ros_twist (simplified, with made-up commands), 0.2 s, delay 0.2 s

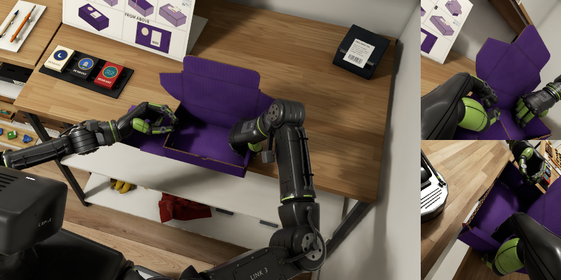R 515 -219 16, 2 -15 -99, -7 99 -15, 3, tips 14 31 124, 19 49 123, 4 49 122, -10 44 61, -21 40 56. L 496 -17 69, 11 -98 -17, -98 -7 -20, 7, tips 19 -39 123, 23 -61 125, 7 -60 124, -10 -40 65, -22 -39 59. Base. Camera -35 -328 1068, 46 17 -87, 37 -93 1

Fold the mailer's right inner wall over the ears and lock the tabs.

right_twist: {linear: {x: 0.000, y: -0.002, z: -0.013}, angular: {x: 0.00, y: 0.00, z: 0.00}}
right_gripper: {position: 0.000}
right_thumb: {thumb_x: 0.000, thumb_y: 0.000, thumb_z: 0.000}
right_index: {index_x: 0.000, index_y: 0.000, index_z: 0.000}
right_middle: {middle_x: 0.000, middle_y: 0.000, middle_z: 0.000}
right_ring: {ring_x: -0.001, ring_y: 0.005, ring_z: -0.002}
right_little: {little_x: -0.002, little_y: 0.005, little_z: -0.005}
left_twist: {linear: {x: 0.000, y: 0.000, z: 0.000}, angular: {x: 0.00, y: 0.00, z: 0.00}}
left_gripper: {position: 0.016}
left_thumb: {thumb_x: 0.000, thumb_y: 0.000, thumb_z: 0.000}
left_index: {index_x: 0.000, index_y: 0.000, index_z: 0.000}
left_middle: {middle_x: 0.000, middle_y: 0.000, middle_z: 0.000}
left_ring: {ring_x: 0.000, ring_y: 0.000, ring_z: 0.000}
left_little: {little_x: 0.000, little_y: 0.000, little_z: 0.000}
cmd_vel: {linear: {x: 0.000, y: 0.000}, angular: {z: 0.00}}
